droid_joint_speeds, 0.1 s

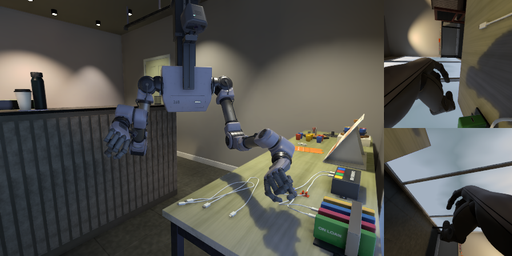R joints 5 10 131 0 -74 -37, 509 -346 1029, 46 -50 -73, 84 51 18, 16, tips 15 25 108, 23 68 109, 5 44 74, -11 40 66, -27 38 59. L joints 28 2 82 41 -56 -96, 703 198 919, 76 8 -64, -23 96 -16, 11, tips 15 -28 108, 22 -65 109, 5 -43 74, -11 -40 66, -27 -38 60. Torso joints 470. Base. Camera 1187 -194 1239, -97 19 -16, 19 98 0

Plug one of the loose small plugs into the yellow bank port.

[0.00, 0.04, 0.00, 0.02, 0.00, 0.02, 0.84, 0.000, 0.000, 0.000, 0.000, 0.000, 0.000, 0.000, 0.000, 0.000, 0.000, 0.000, 0.000, 0.000, 0.000, 0.000, 0.00, -0.02, -0.01, -0.01, 0.01, 0.00, 0.89, 0.000, 0.000, 0.000, 0.000, 0.000, 0.000, 0.000, 0.000, 0.000, 0.000, 0.000, 0.000, 0.000, 0.000, 0.000, 0.000, -0.027, 0.123, -0.26]
